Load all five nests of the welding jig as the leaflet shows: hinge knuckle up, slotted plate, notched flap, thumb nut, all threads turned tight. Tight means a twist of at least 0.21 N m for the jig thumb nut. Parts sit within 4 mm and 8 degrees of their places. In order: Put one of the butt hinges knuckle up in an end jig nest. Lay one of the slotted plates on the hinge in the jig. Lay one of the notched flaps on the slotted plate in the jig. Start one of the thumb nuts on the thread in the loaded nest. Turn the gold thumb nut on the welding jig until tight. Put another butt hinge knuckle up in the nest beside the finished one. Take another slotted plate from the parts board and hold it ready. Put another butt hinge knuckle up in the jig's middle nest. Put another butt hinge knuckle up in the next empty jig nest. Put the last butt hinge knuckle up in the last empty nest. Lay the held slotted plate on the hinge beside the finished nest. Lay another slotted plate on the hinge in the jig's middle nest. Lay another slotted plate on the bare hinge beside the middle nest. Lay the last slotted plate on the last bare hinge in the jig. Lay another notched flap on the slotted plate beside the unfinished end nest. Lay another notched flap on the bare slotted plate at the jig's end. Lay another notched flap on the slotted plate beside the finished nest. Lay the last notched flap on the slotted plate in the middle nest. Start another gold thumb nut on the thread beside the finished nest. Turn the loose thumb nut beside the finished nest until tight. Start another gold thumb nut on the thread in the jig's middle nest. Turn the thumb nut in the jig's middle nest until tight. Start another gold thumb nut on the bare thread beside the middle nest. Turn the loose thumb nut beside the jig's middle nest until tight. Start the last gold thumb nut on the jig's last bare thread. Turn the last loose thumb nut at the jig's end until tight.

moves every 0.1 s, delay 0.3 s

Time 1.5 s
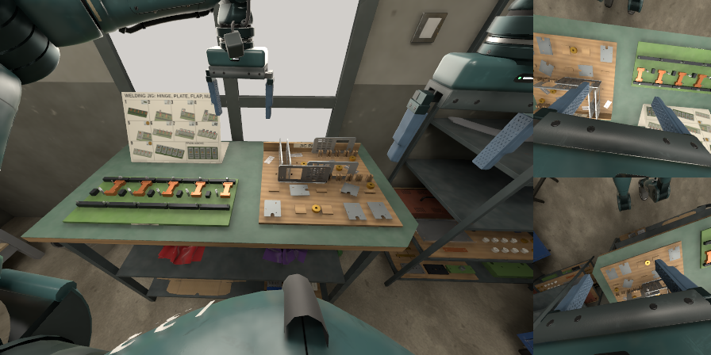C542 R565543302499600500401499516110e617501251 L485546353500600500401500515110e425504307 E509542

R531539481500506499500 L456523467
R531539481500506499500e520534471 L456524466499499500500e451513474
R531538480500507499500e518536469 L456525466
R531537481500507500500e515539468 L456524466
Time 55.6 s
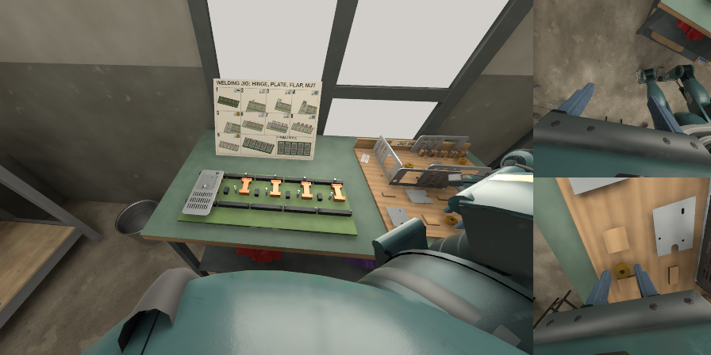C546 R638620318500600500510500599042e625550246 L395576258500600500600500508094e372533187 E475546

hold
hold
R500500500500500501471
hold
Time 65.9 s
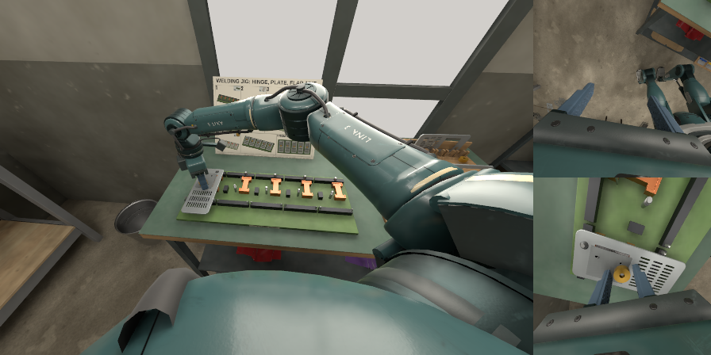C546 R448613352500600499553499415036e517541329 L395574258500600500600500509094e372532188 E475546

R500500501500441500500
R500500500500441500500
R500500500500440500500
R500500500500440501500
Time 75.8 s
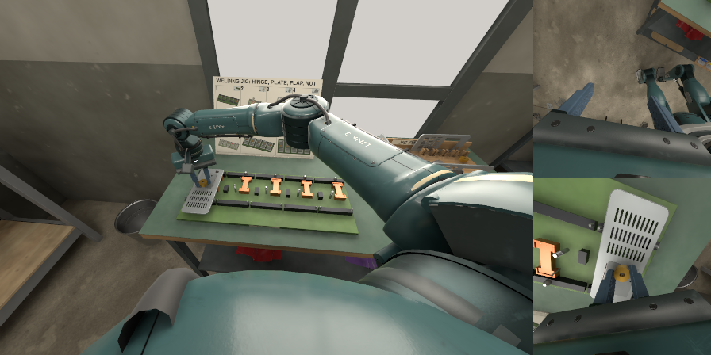C546 R448613352501600500409500459025e518546329 L395574258500600500600500508094e372532188 E475546

R500501500500559500500
R500501500500559500500
R500501500500559500500
R500501500500560500500
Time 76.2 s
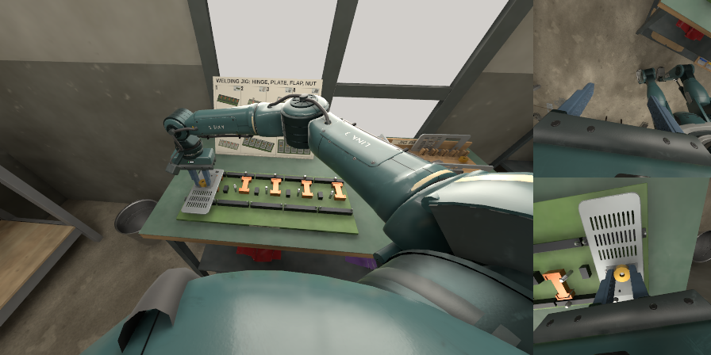C546 R448613352500600500402500521025e518545329 L395574258500600500600500508094e372532188 E475546

R500501500500560500500
R500501500500559500500
R500501500500559500500
R500501500500560500500
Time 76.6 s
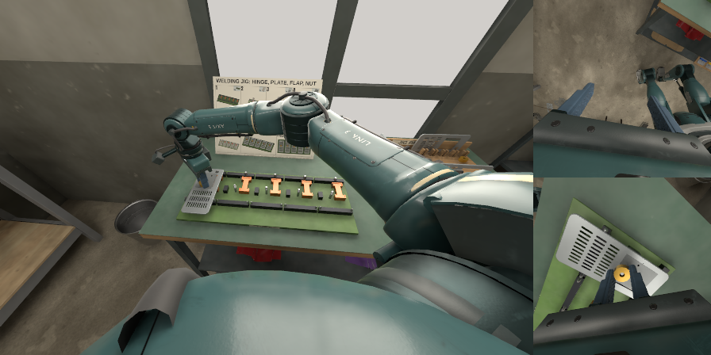C546 R448613352501600500453500588025e518545329 L395574258500600500600500508094e372533188 E475546

R500501500500560500500
R500501500500559500500
R500501500500559500500
R500501500500559500500
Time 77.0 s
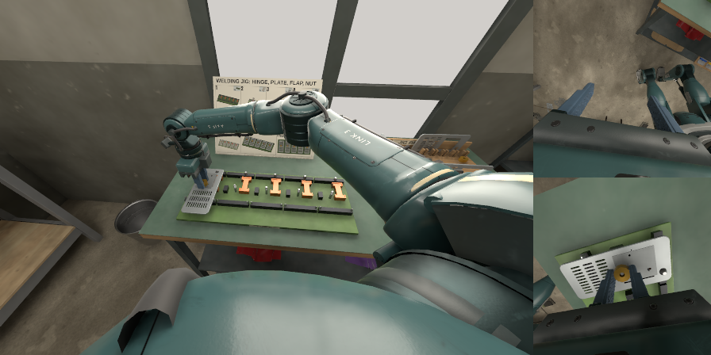C546 R448613352501600500535500594025e518544329 L395574258500600500600500508094e372533188 E475546

R500501500500560500500e498496500
R500501500500560500500
R500501500500559500500
R500501500500559500500
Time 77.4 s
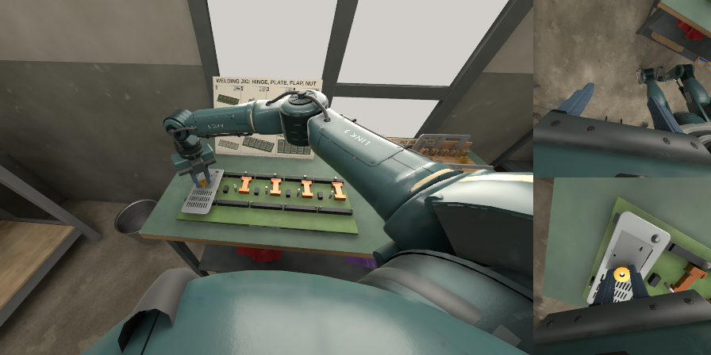C546 R448613352501600500594499535025e517543329 L395574258500600500600500508094e372533188 E475546

R501501500500560500500
R501501500500560500500
R501501500500555500500
R500501500500535500500
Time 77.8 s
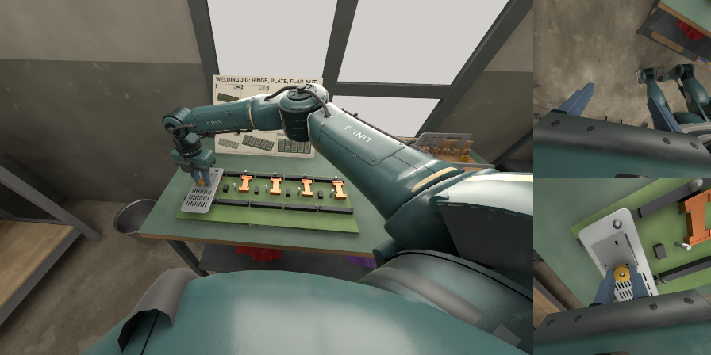C546 R448612352501600500588499452025e517541329 L395573258500600500600500509094e372532188 E475546

R500501500500514500500
hold
hold
R501501500500500500511
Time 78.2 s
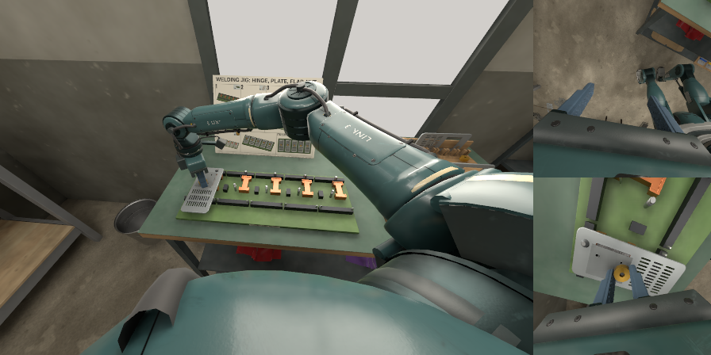C546 R448612352501600500542500409025e517541329 L395573258500600500600500508094e372532188 E475546

hold
hold
hold
R499499500500495500500
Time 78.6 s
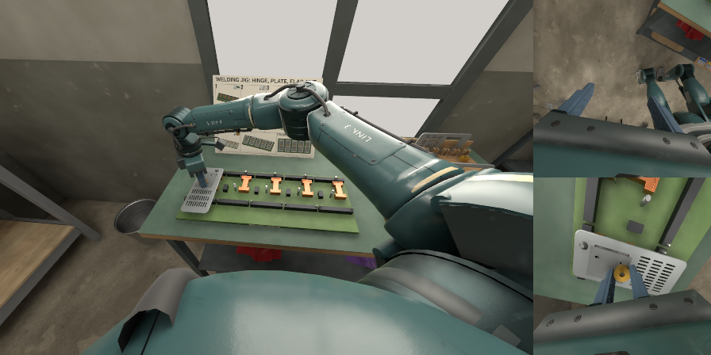C546 R448612352501600500541499409029e517541329 L395573258500600500600500508094e372532188 E475546

R499499500500476500500
R500500500500455500500
R500500500500443500500
R500500501500440500500
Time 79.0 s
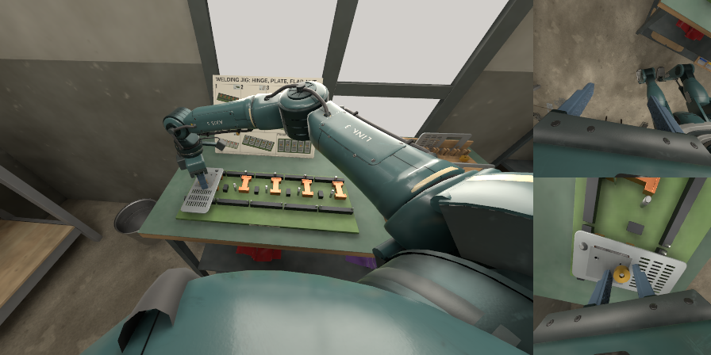C546 R448612352501600500547499412036e517541329 L395573258500600500600500508094e372532188 E475546

R500500501500441500500
R500500500500441500500
R500500500500441500500
R500500500500440500500
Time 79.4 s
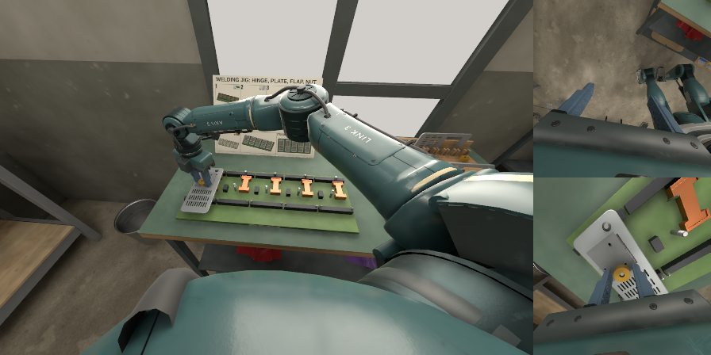C546 R448612352501600500596499472036e517542329 L395573258500600500600500508094e372532188 E475546

R500500500500440500500
R500500500500441500500
R500500500500441500500
R500500500499441500500
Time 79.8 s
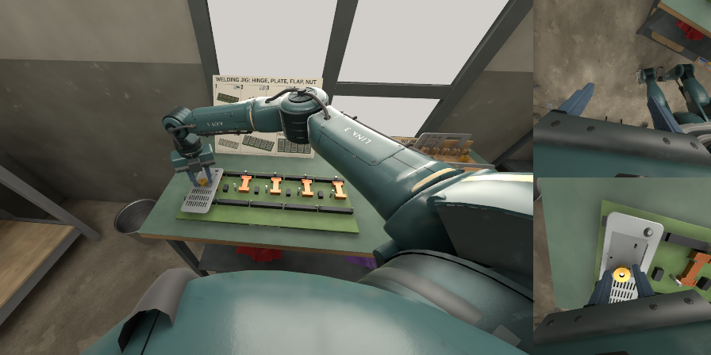C546 R448612352501600500584499555036e517543329 L395573258500600500600500508094e372532188 E475546

R500500500499440500500
R500500500500441501500
R500500500500441501500
R500500500500441500500
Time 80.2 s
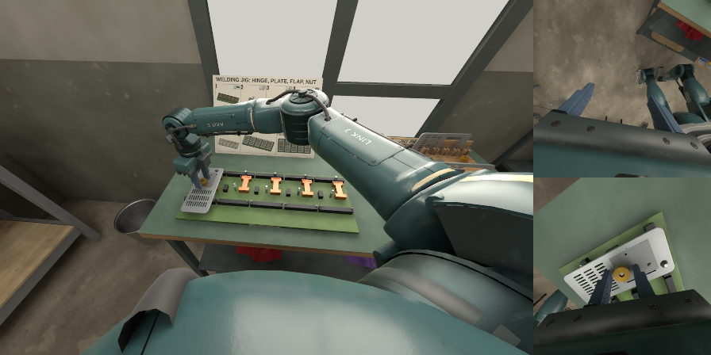C546 R448612352501600500514500599036e517544329 L395573258500600500600500508094e372532188 E475546

R500500500500440500500
R500500500500440500500
R500500500500441500500
R499500500500441500500
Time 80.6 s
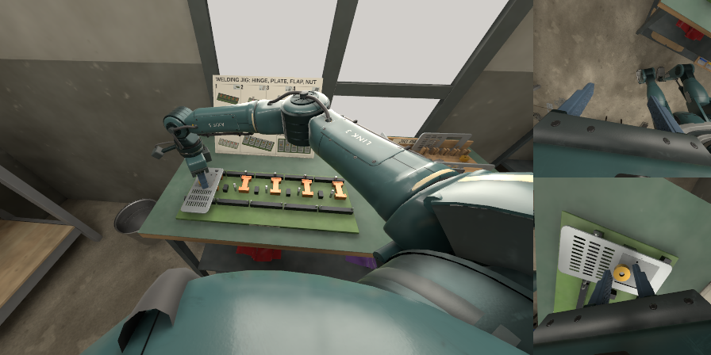C546 R448612352501600500434501575036e518545329 L395573258500600500600500508094e372532188 E475546

R499500500500441500500
R500500500500444500500
R501500500500464500500
R501500500500486500500
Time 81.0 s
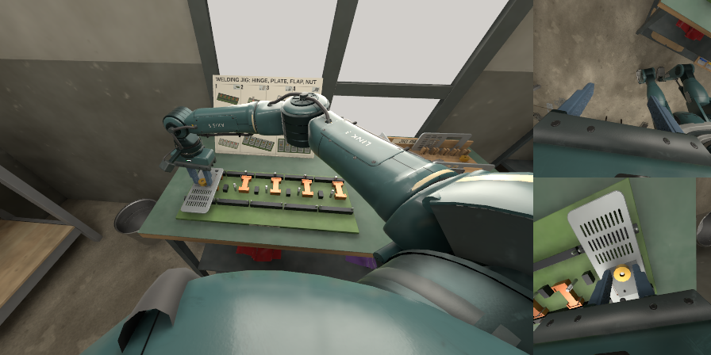C546 R448612352501600500400501500036e518545329 L395573258500600500600500508094e372532188 E475546

hold
hold
hold
hold
